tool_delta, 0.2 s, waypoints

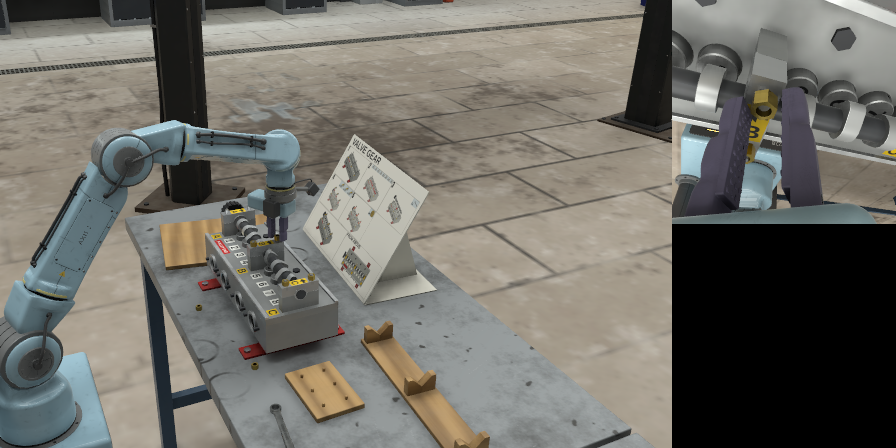R -110 737 1468, 0 100 -1, 84 0 -54, 20. Base. Camera 922, 1 43 90, 100 -1 0

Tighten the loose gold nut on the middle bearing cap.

R505499500501500446500 B500500500
